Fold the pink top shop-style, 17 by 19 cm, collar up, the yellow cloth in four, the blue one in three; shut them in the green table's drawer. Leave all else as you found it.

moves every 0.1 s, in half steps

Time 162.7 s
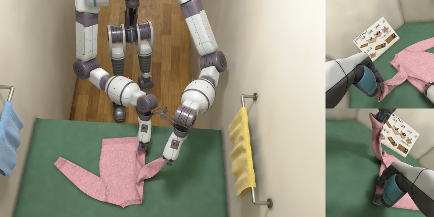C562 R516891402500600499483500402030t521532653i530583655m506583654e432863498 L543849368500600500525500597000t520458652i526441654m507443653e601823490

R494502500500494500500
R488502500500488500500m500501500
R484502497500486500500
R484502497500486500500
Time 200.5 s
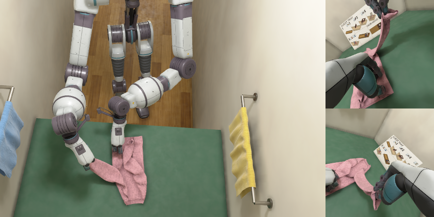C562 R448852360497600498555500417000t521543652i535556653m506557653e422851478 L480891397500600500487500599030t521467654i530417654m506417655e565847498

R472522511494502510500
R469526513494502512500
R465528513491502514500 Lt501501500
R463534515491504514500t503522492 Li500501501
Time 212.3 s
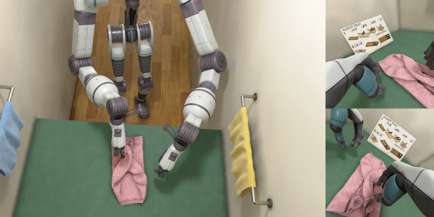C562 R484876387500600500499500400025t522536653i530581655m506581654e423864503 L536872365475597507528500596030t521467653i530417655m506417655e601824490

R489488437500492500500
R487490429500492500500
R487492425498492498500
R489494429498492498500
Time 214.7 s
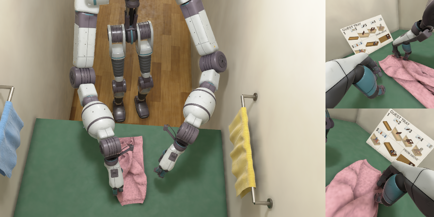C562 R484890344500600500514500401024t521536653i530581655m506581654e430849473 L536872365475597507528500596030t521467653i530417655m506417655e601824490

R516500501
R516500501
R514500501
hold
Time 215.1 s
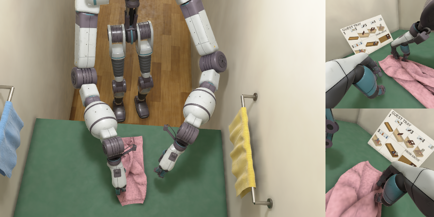C562 R487890344500600500514500401024t521536653i530581655m506581654e433849472 L536872365475597507528500596030t521467653i530417655m506417655e601824490

hold
hold
hold
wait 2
R500484498500494500500t500499500m500501500 L493500486498500496500
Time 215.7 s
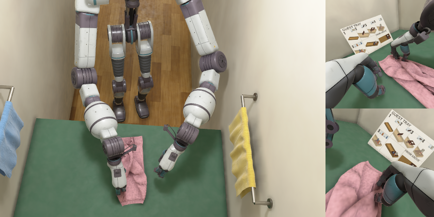C562 R487890345500600500514500401024t521536653i530581655m506581654e433849472 L536872364475597507528500596030t521467653i530417655m506417655e601824490

R500468498500490500500t500495500i500504500m500504500 L483500471498502492500t500504500i500497500m500496500
R500460496500488500500t500491500i500507500m500508500 L476500461496504490500t500507500i500493500m500493500
R498468496500486500500t500491500i500509500m500508500 L476506459496502488500
R498478490500482500500m500506500 L476510459497502486500
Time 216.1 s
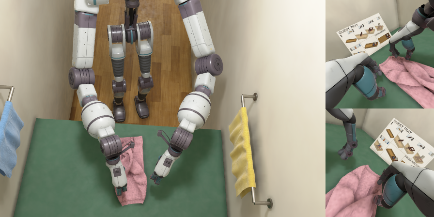C562 R487882344500600499524500403041t521527653i530588655m506589654e430847470 L531873356483598506530500595043t521473653i530410655m506411655e594821483

R501484484502480500500 L474506455495504486500
R501488476502480498500 L470510451493504486500
R501492468500478498500 L468512449493504484500
R501496464500478500500 L466516451495504484500
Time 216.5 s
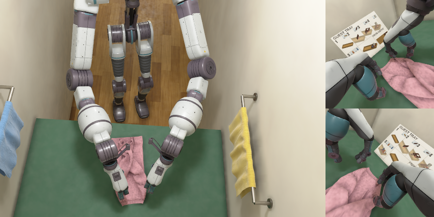C562 R488880338500600500540500408044t521526653i530590655m506590654e429842464 L525875345494600502533500594044t521474653i530410655m506410655e583817474

R503494464500478500500 L468516451495504484500
R505498468500478500500 L472520455498504488500
R507504472502480500500 L474522459502504494500
R511512478504484500500 L475524463502504498500
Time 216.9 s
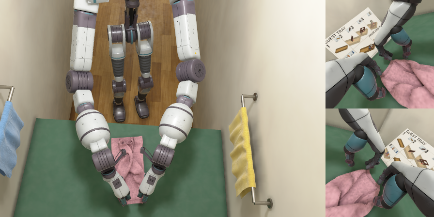C562 R489880331499600501553502415044t521526653i530590655m506590654e430835456 L520880336501600503536497593044t521474653i530410655m506410655e567810465

R513518482504486502500 L477526469502502498500e429460467
R513526484504486502500 L481528473502502498500e427452467
R513522486502488502500 L485520475502502498500e423450469
R506514494502494502500 L490512488e447470482
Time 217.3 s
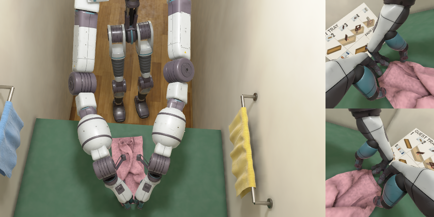C562 R491885328497600504561505421044t521526653i529590655m506590654e435829451 L516885330502600505538495592044t521474653i530410655m506410655e550800458

Le482492495
hold
L500498500
R502502500
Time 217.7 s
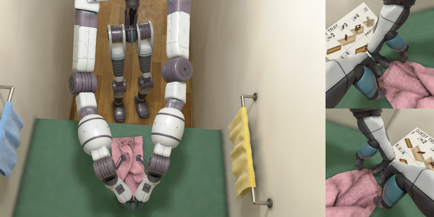C562 R491885328497600504561505421044t521526653i529590655m506590654e436829450 L516885330502600505538495593044t521474653i530410655m506410655e548798457

hold
L498498498
hold
Ri501501500 Le494510504
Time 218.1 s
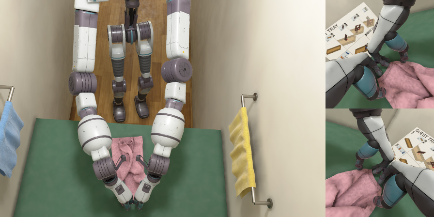C562 R491885328497600504561505421044t521526653i530590655m506590654e436829450 L516885330502600505538495593044t521474653i530410655m506410655e548798457

hold
Le490514506
hold
Le486510505
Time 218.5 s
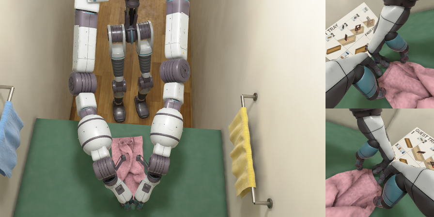C562 R491885328497600504561505421044t521525653i530590655m506590654e436829450 L516885330501600505538495593044t521474653i530410655m506410655e546801458

hold
Le484510505
Li501499500
Le484508503
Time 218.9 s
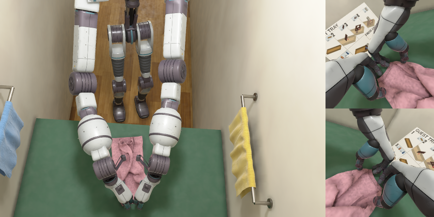C562 R491885328497600504561505421044t521525653i530590655m506590654e436829450 L516885330501600505537495593044t521474653i530410655m506410655e544803459

R502500500
R502508500 L498510502e482500501
R502518500 L498520502
R502524500 L498526502
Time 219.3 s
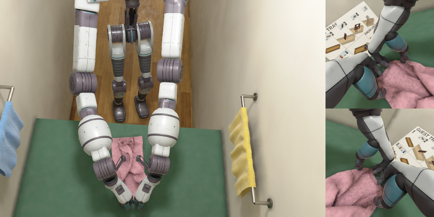C562 R491888328497600504561505421044t521525653i530590654m506590654e436829451 L516887330501600505537495593044t521474653i530410655m506410655e540802459

R502522500 L498524502
R502518500 L498518502
R502514500 L498514504
R502510500i500502500 L498512504
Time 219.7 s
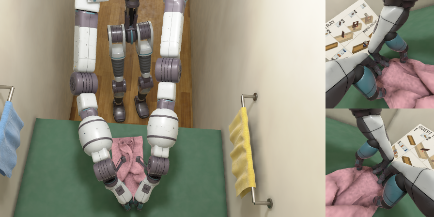C562 R491891328497600504561505421044t521525653i530589654m506590654e437829451 L516891330501600505537495593044t521474653i530409655m506410655e538798457

R502508500 L498510504
R502504498 L498506502500502498500
Ri500503501 Li500501500
hold
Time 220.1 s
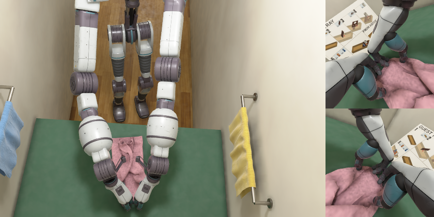C562 R491892328497600504561505421044t521525653i530589655m506590654e437829451 L516891331502600505537495593044t521474653i530409655m506410655e537796456

Rt501501500i500503501
Ri500501500 Lm500501500
R502504500t500505500i500496500m500497501 Lt500496500i500503500m500504500
Rt500506500i500493500m500496501 Lt500495500i500505500m500505500
Rm500495500 Lm500505500
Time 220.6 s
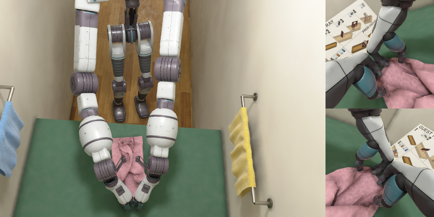C562 R491892328497600504561505421038t521528653i530586655m505588655e437829451 L516891331502600505537495593039t521472653i529412655m506412655e537796456

Rt500505500i500493500m500494500 Lt500495500i500505500m500506500
Rt500505500i500493500m500494500 Li500505500m500505500
Rt500505500i500493500m500495500 Lt500495500i500505500m500506500
Rt501506500i500492499m500494500 Lt500495500i500505500m500506500
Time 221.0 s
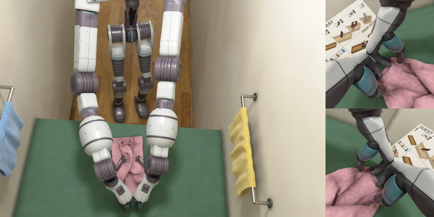C562 R492892328497600504561505421028t521532654i530578656m505582655e437829451 L515892331502600504538495592030t521468653i529418655m506418655e537796456

Rt501506500i500492499m500494500 Lt501495500i500505500m500506500
Rt501507499i500492499m500494499 Lt501494500i500505500m500506500
Rt500508499m500494499 Lt501494500i500505500m500506500
Rt500508499i500495500m500494500 Lt500493499i500505500m500507499
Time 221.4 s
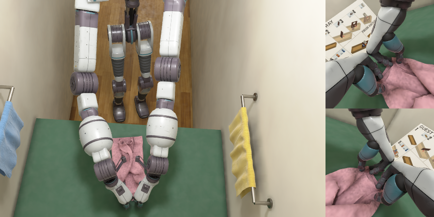C562 R491892328497600504561505421016t521536654i530570655m505575654e437829451 L515891331502600505538495592019t521464654i529424655m506424655e537796456

Ri500495500 Lt500493499i500506500m500507499
Rt501507500i500494500m500495500 Lt500493499i500506500m500507499
Rt501507499i500493499m500494499 Li500506500m500506500
Rt501507500i500494499m500494500 Lt500494500i500507500m500506500
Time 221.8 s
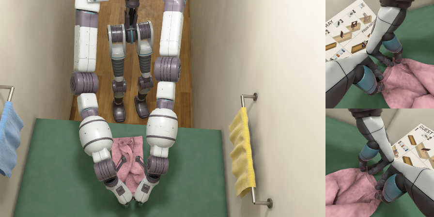C562 R492891328497600504561505421005t521541654i530564655m505568655e438829451 L515891331502600505538495592007t521458653i529431655m505432655e537796456

Rt501502499m500495500 Li500507500m500506500
Rm500494500 Lt501493500i500508499m500507499
Rt500504499m501496499 Lt501492499
Rt501515496i499492497m501496497 Lt501491498i500507498m501505498
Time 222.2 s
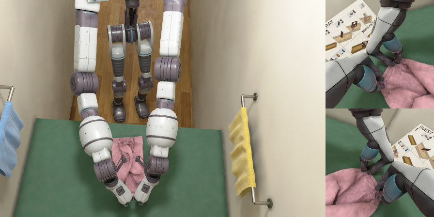C562 R492891328497600504561505421001t521541654i530562655m506564655e438829451 L515891331502600505538495592000t521456655i530436655m505436656e537796456

Rt503525493i499486494m501495496 Lt502480493i500513495m501508496
Rt504530489i499482492m501493495 Lt503471489i499519492m501511494
Lt503468488i498519492m501512494
Li498518492
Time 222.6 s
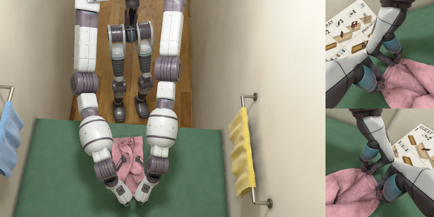C562 R492891328497600504561505421000t519545653i527561654m507563653e438829451 L516891331502600505538495592000t521456654i533441654m505440654e537796456

Rm500493497
Li495515493
Li496517492
hold
hold
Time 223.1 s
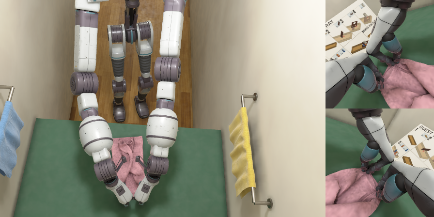C562 R492891328497600504561505421000t519545653i527561654m506563653e438829451 L515891331502600505538495592000t520455654i530439654m505440654e537796456

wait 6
L500504500
R496504498
L500504498
hold
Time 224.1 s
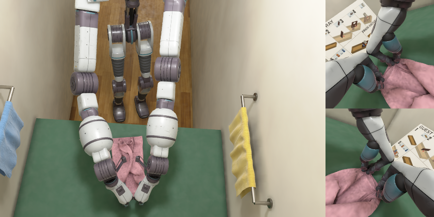C562 R492891328497600504561505421000t519545653i527561654m506563654e438829451 L515891331502600505538495592000t520455654i530439654m505440654e537796456

R498502500
hold
hold
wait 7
R498496502 L504494498e518528509
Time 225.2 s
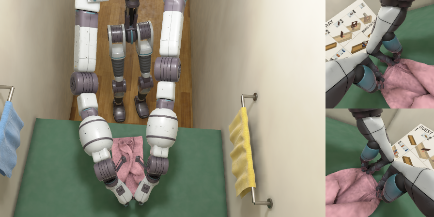C562 R492891328497600504561505421000t519545653i527561654m506563654e437829451 L515891331502600505538495592000t520455654i530439654m505440654e537795456

R498490504 L502488500e533552519
R498484506 L500486506e539556524
R500480508 L500482508e537546522
R498478510 L502478510e535534519
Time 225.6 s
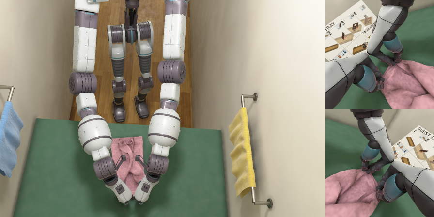C562 R491889329497600504561505421000t519545653i527561654m506563653e435831452 L515889331502600505538495592000t520455654i530439655m505440654e544806460

R498480512 L502478512e535528517
R497478514 L499476514e539524516
R497476516500500500500 L499474516e545522516
R497472518498500500500 L499472518498500500500e549522516
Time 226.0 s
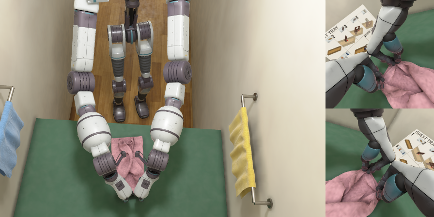C562 R491883332497600504561505421000t519545653i527561654m506563653e432832454 L515882334503600504538495592000t520455654i530439655m505440654e553812464

R497470520496500500500 L499470520496500500500e549524520
R497470524496498500500 L499470524494500502500e543526524
R495470526496500498500 L499468526494500500500e539528526
R495468526494500498500 L499468526494500500500
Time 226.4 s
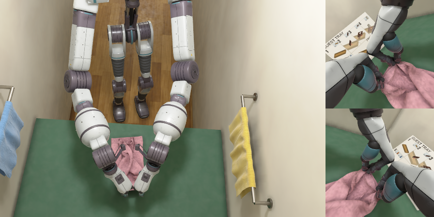C562 R490875337498600500561501421000t519545653i527561654m506563653e427836458 L514875339503600500538499592000t520455654i530439655m505440654e562817469

R495474528494500500500 L497472528494500500500
R495472526494500500500 L499472526494500500500
R495472524494500500500 L499470526494500500500
R495478526496500500500 L499476526496500500500
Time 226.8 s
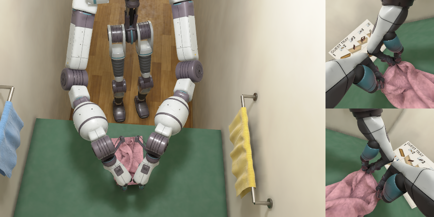C562 R489869342498600494561497421000t519545653i527561654m506563653e422839463 L514869345503600495538504592000t520454654i530439655m505440654e569823474

R497480526496500500500 L497482526496500500500
R497480524494500498500 L499480522494500500500
R497484522494500498500 L499484520496500498500
R495488520496500500500 L497486520496500500500
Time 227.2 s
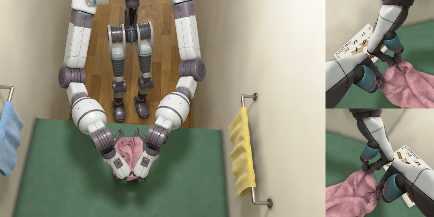C562 R489865348499600490561493421000t519545653i527561654m506563653e418842467 L513865350504600491538507592000t520454654i530439655m505440654e573827478

R495488516496500500500t505527490 L499486516496500500500
R497488516496500500500 L499490516496498500500
R499490516 L497490514
R500496510498500500500 L500494510498500500500
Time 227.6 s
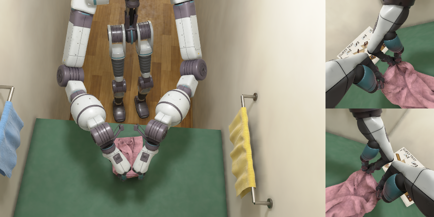C562 R488862351499599487561490421000t519546653i527562654m506563654e416844470 L512862353504599488538510592000t520454654i530439655m505440654e576829481

hold
hold
hold
hold
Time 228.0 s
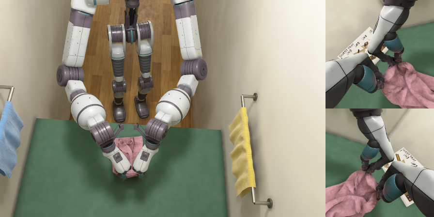C562 R488862351499599486561490422000t519546653i527562654m506563654e416844470 L512862353504599487538510592000t520454654i530439655m505440654e576829482

hold
hold
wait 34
R498492510498500500500 L500494510498500498500
R495486520496500500500 L497486520496500498500
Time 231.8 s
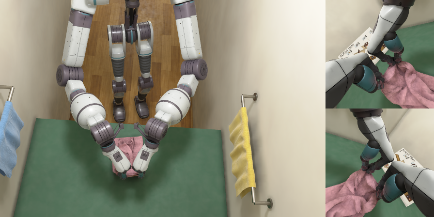C562 R488861353500599486561489422000t519546653i527562654m506563654e415845471 L512861355505599486538511592000t520454654i530439655m505440654e576830482

R495484524494500500500 L497484524494500500500
R495484526494500500500t505527490 L497484526494500500500
R495486528494500500500 L497486528494500500500
R495486530494500500500 L497486530492500500500
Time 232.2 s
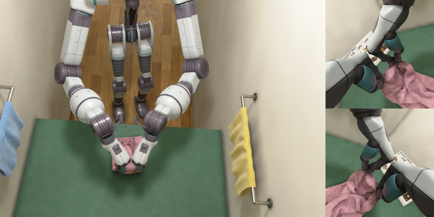C562 R487858358500598481561485422000t519546653i527562654m506563654e412847475 L511857360505598481538516591000t520454654i530439655m505440654e580833486

R495490534492500498500 L497490532492500498500
R495490536490500498500 L494492538492500498500e521516527
R494494540490500500500 L494492540490500498500
R494498544490500500500 L496498544488500498500
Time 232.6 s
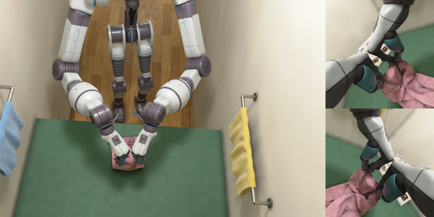C562 R486856366501596473561478424000t519546653i527562654m506563654e407850483 L510855368506596474538522590000t520454654i530439655m505440654e584837492

R494506548488500500500 L494506548488500500500
R492510550486500497500 L494510550488500500500
R492516552486500497500 L494514552486500497500
R492522552486500497500 L494520554484500497500
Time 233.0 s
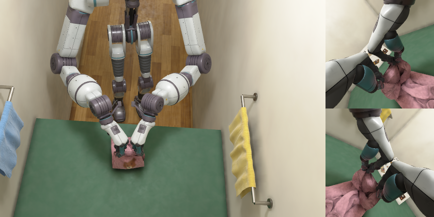C562 R485858377503593464561470427000t519546653i527562654m506563654e402855496 L509858379507593464539530587000t520454654i530439655m505440654e587844503

R492526552484500499500 L494526552484500497500
R492526550484502499500 L494526548484500497500
R494528546484502497500 L494528544484500497500
R494532542482500497500 L494534542484500497500
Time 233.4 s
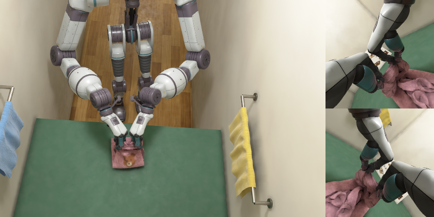C562 R484863386504589454560461430000t519546653i527562654m506563654e398860513 L508862388509589454539539583000t520454654i530439655m505440654e588851517

R494536538482500499500 L494536540482498497500e499530564
R495536534484500499500 L495536536484498497500e498528560
R495536528488500498500 L499534530486500497500e494524556
R495534524490500498500 L499534524488500498500
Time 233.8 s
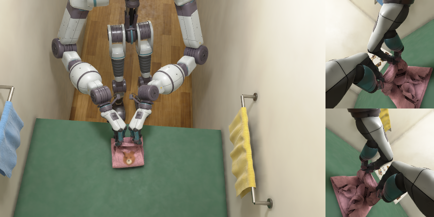C562 R482871393506582443559452436000t519546653i527561654m506563654e397862528 L507870396510582443540549578000t520454654i530438655m505440654e587857530

R497530520490500500500 L499530520490500500500
R497532518492500500500 L497532518494500500500
R497528516494500500500m500492496 L499528516494500498500
R497524514494502500500 L498524512494500498500
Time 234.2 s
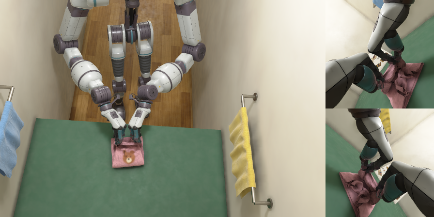C562 R482877397506579439559448439000t519547653i527561654m506563654e398863537 L506876399511579439541552575000t520454654i530438655m505440654e585861538

R498524510 L498526512496500500500
R498522508496500500500 L500522510496500500500
R498514506 L500514506
hold
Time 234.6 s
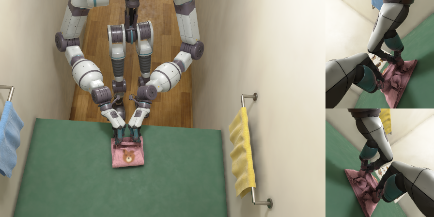C562 R482881399506577437559446440000t519547653i527561654m505563654e399864542 L506880401511577437541554574000t520454654i530438655m505440654e583863543

hold
hold
hold
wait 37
R500504502496500500500 L502504504496500500500
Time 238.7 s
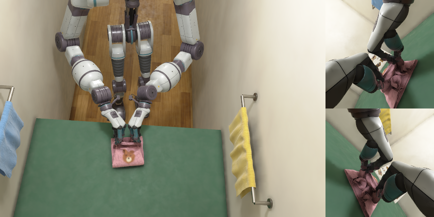C562 R482881399506577437559446440000t519547653i527561654m505563654e399864542 L506880401511577437541554574000t520454654i530438655m505440654e583863543

R500508506494500500500 L500508506494500500500
R498510510494500500500 L500510510494498500500
R498508508494500500500 L500506508494498498500
R498508506496500500500 L498506506496500498500
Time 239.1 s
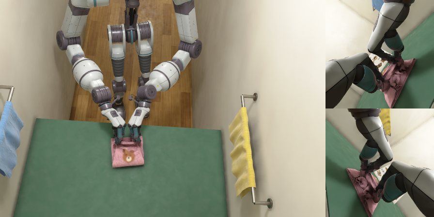C562 R481882400507574434559443442000t519547653i527561654m505563654e400865546 L506882402512574434541557572000t520454654i530438655m505440654e580864547

L500504500498500500500
hold
hold
R500500500
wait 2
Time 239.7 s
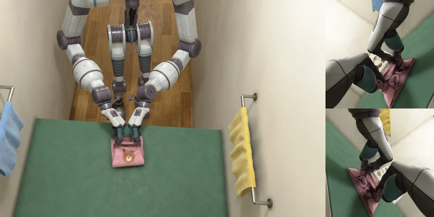C562 R481883400507574433559443443000t519547653i527560654m505563654e400865546 L506882402512574434541557571000t520454654i530438655m505440654e580865548

hold
hold
hold
hold
hold
hold
R500500500
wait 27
Rt505523491i501486494m501495497 Lt504474490i498515493m501506496
Rt504510496i502499499m501503499 L500500502t503488495i499499499m501496499
Rt503495499i502514500m501513500 Lt502504498i501488500m501488500
Rt503489501i502517502m500516501 Lt502511500i502484501m501483501
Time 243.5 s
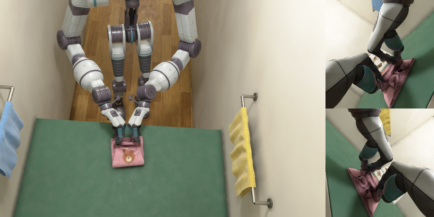C562 R481883400507574433559443443000t520548652i528564654m506568654e400865546 L506882403512574434541557571000t520453652i529434655m506434654e580865548

Rt501485501i502518501m500514501 Lt502514501i501482501m500484500
Rt500491501i501510500m500506501 Lt500509501i500490500m500490500
Rt500497500i501503499m500501500 Lt500503500i500497499m500497500
Li500501499
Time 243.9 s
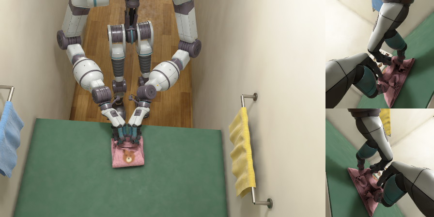C562 R481883400507574433559443443025t521535653i530580655m506581655e400865546 L506882403512574434541557571025t521465653i530419655m506419654e580865548

R500498502 Li500501500
L500498502
R500500504 L500498504
R500500504
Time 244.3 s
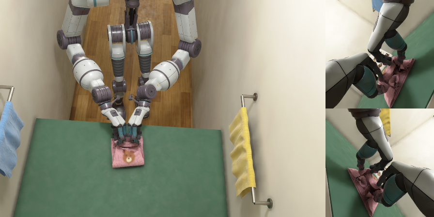C562 R481883401507574433559443443025t522535653i530580655m506581655e400865547 L506882403512574434541557571025t521465653i530420655m506419654e580865548

R500498504 L500500504
R500498504 L500498504
hold
R500500502 L500498502
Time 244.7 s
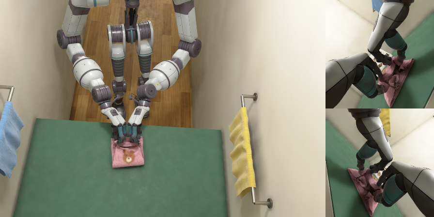C562 R481882401507574433559443443025t522535653i530580655m506581655e400865548 L506881404512574434541557571025t521465653i530420655m506419654e580865549

R500498504 L498500506
R498498512 L498500512
R497498518 L497498518e508500510
R497496522 L497496522
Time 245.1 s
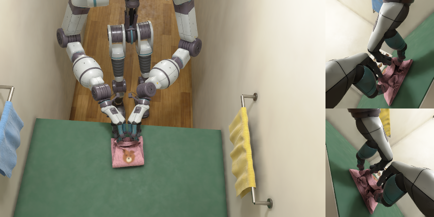C562 R481882404507574433559443443025t522535653i530580655m506581655e400864550 L505881407512574434541557571025t521465653i530420655m506419654e581865551

R497494526 L497494526
R495492528 L497492528
R495490526502502500500 L497488526502500500500
R497486522506500500500 L497486522506500500500
